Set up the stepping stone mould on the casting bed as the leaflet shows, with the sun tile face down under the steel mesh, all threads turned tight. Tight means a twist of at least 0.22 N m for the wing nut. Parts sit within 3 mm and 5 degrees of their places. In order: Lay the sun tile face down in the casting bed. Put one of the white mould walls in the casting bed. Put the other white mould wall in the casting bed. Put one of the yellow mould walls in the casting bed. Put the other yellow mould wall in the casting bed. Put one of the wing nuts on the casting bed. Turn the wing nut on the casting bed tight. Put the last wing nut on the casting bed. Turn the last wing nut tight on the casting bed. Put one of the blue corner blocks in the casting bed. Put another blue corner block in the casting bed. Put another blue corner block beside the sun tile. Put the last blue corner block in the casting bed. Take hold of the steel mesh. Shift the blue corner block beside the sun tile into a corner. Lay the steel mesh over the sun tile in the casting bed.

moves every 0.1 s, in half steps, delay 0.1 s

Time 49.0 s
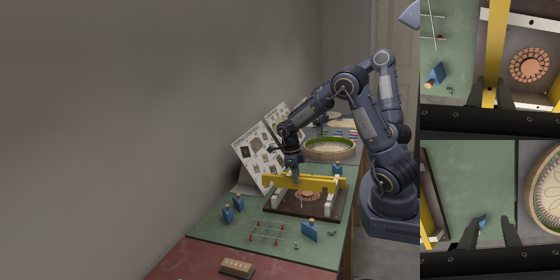C518 R627640638500600500548500588036e691547607 L572652541511599494545500589020e605546496

R501498497 L505516497
L502504499
L502498499
hold
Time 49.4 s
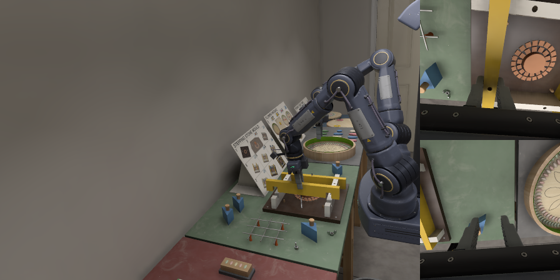C518 R627640638500600500548500588036e691547607 L575657540512599494548500588020e603547498

L501500497
L499506498500502500500
L499514498
L499520498
L501524497
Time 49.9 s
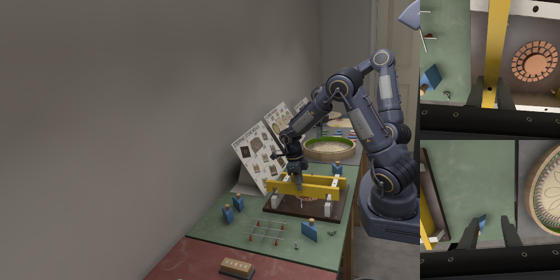C518 R627640638500600500548500588036e691547607 L574659540512599493548500588020e603547499

L502534499
L502542499
L502542499
L501536497
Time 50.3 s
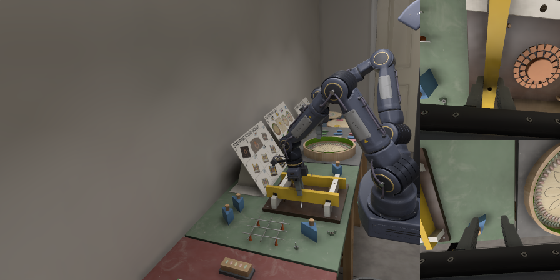C518 R627640638500600500548500588036e691547607 L574668540512599493548500587020e599551505

L501530497
L501528497
L502516499
L502504499
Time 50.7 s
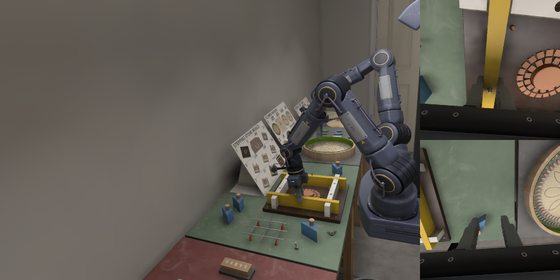C518 R627640638500600500548500588036e691547607 L574674540512599493548500588020e596553508

hold
hold
L502504499500500500516
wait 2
L501502497
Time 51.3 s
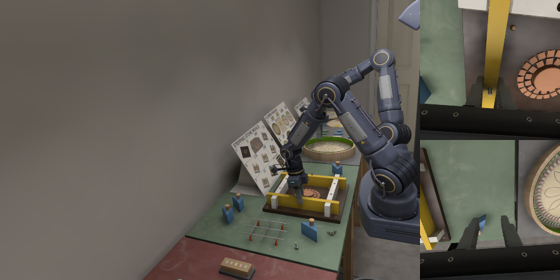C518 R627640638500600500548500588036e690547607 L574675540512599493548500588028e596554508

hold
hold
L502490499
L502476499
